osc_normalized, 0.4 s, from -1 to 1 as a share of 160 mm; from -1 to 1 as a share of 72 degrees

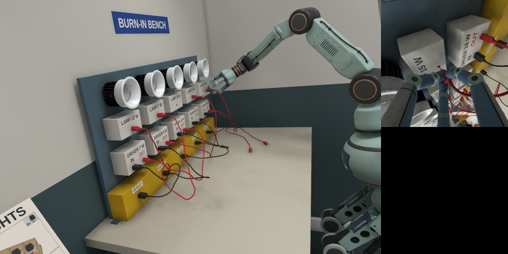R 671 -138 1081, 80 41 -44, -60 53 -60, 5, tips 0 -7 144, 11 4 145, -12 4 145. Base. Camera 174 1262 1298, 40 -88 -27, -92 -38 -13

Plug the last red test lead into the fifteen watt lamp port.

[0.061, 0.002, 0.000, 0.000, 0.000, 0.000, 0.76, 0.000, 0.000, 0.000, -0.003, 0.006, -0.006, 0.000, 0.000, 0.000, 0.000, 0.000, 0.000]
